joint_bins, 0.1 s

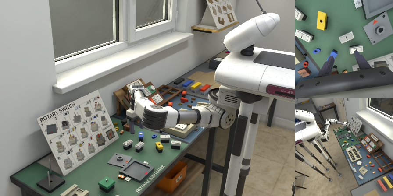R joints -63 102 92 118 80 83 -40, 666 29 109, -1 0 -100, 24 97 0, 62. Torso joints 665. Base. Camera -72 1303 971, 43 -80 -42, -88 -48 3

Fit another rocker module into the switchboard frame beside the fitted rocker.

127 126 131 122 130 127 136 144 128 128 128 128
